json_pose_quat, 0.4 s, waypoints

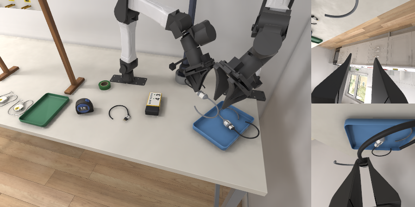R 262 65 151, 41 47 -78, -87 46 -17, 17. L 404 140 223, 39 -61 -69, 84 53 1, 41. Camera 879 46 630, -71 -17 -68, -21 98 -2
{"right": {"position": [0.262, 0.065, 0.151], "rotation": [0.317, -0.509, 0.795, 0.095], "gripper": 0.017}, "left": {"position": [0.404, 0.140, 0.223], "rotation": [0.346, 0.445, 0.805, -0.187], "gripper": 0.041}}

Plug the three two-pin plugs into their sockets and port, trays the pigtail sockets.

{"right": {"position": [0.298, 0.134, 0.081], "rotation": [0.385, -0.335, 0.856, 0.086], "gripper": 0.007}, "left": {"position": [0.439, 0.198, 0.219], "rotation": [0.362, 0.357, 0.847, -0.154]}}
